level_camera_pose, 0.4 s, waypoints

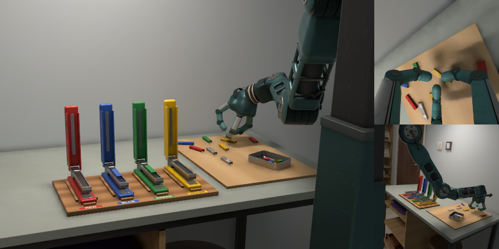R 142 438 1587, -36 90 25, 74 44 -51, 22, tips 0 -19 137, 16 9 136, -17 10 136. Base. Camera 473, 1 25 97, 100 -3 0
R536610647464590525574544449022t500500500i500500500m500500500 B500500500

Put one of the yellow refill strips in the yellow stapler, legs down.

R536615647464590525574544449022
